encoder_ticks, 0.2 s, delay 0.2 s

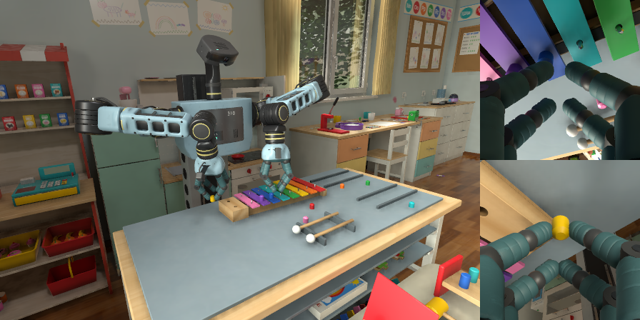R joints 111 57 -109 118 -65 82 8, 374 -171 80, -20 17 -97, -66 -75 1, 10, tips 18 -13 131, 19 14 131, -19 5 129, -19 -8 129. L joints 113 18 -109 97 -76 71 138, 464 -1 89, 13 -6 -99, 46 89 0, 8, tips 18 12 131, 19 -13 130, -19 -11 131, -19 10 131. Torso joints 540. Base. Camera 1058 -470 390, -83 48 -27, 51 86 -4
3315,2695,805,3391,1304,2976,2144,10,18,-13,131,19,14,131,-19,5,129,-19,-8,129,3336,2249,812,3151,1187,2859,3617,8,18,12,131,19,-13,130,-19,-11,131,-19,10,131,540,0,0,2048

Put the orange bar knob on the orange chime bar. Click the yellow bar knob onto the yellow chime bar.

3292,2428,857,3225,1368,2950,2186,0,18,-7,129,19,5,128,-19,2,127,-19,-4,127,3387,2457,757,3302,1138,2848,3656,24,18,21,131,19,-20,130,-19,-19,131,-19,20,131,541,0,0,2048
